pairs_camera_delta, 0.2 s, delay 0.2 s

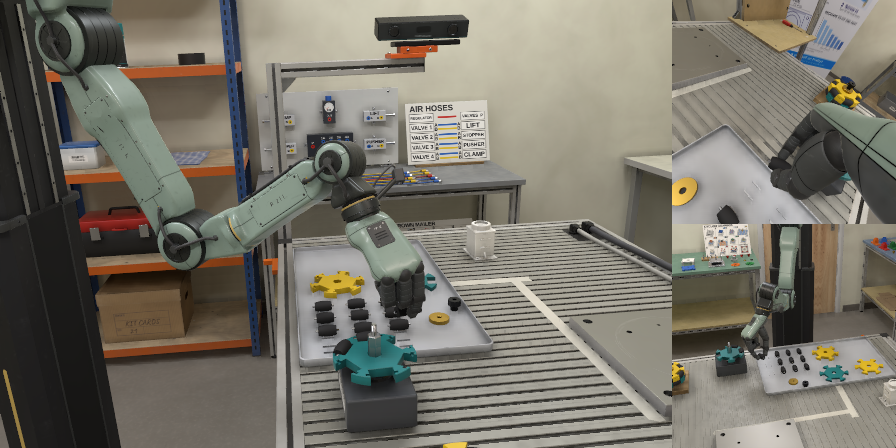R 116 135 933, 18 84 51, 41 40 -82, 6, tips 19 38 148, 21 73 150, 8 53 77, -13 50 69. Base. Camera 517, -4 -95 -30

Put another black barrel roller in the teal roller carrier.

position x=-4 y=+2 z=-74 rotation rx=+11.1 ry=-24.6 rz=-4.3 grip=-6 thumb thumb_x=+1 thumb_y=+11 thumb_z=-3 index index_x=+1 index_y=-10 index_z=-3 middle middle_x=+0 middle_y=+1 middle_z=-1 ring ring_x=+0 ring_y=+2 ring_z=-1 | base forward=+0 left=+0 turn_left=+0.0
